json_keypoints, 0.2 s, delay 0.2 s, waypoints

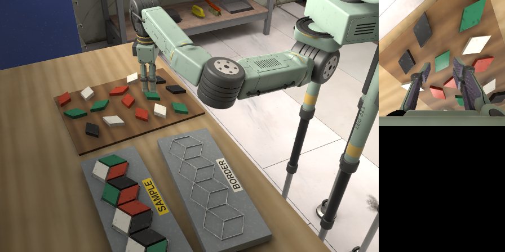R 675 -188 66, 0 0 -100, 35 94 0, 50. Camera 785 835 712, -17 -76 -63, -97 23 0
{"arm": {"points": [675.5, -187.6, 186.1, 662.9, -220.5, 66.1, 687.1, -154.7, 66.0]}}

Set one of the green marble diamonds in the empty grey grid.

{"arm": {"points": [675.0, -187.9, 182.1, 662.7, -221.2, 62.3, 687.0, -155.5, 62.0]}}
